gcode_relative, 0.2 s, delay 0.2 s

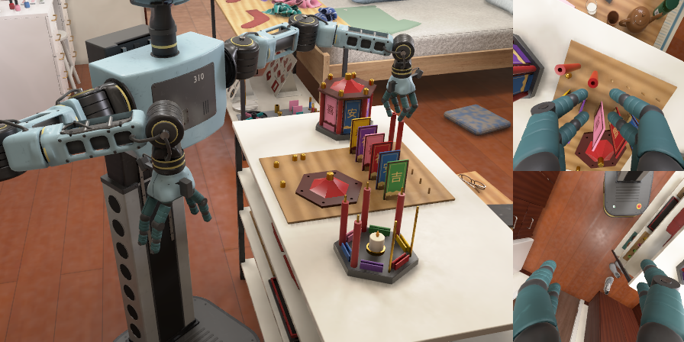R 386 -275 314, 0 0 -100, 0 100 0, 112, tips 19 -66 131, 19 66 131, -19 66 131, -19 -66 131. L 311 710 180, 2 7 -100, 97 -22 1, 28, tips 19 22 131, 19 -22 131, -19 -22 131, -19 21 131. Base. Camera 1118 -829 979, -58 63 -51, 74 68 -1

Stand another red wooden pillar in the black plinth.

T2 G91 G1 X0.2 Y-0.8 Z-1.0 A0.0 B0.0 C0.0 S27.9
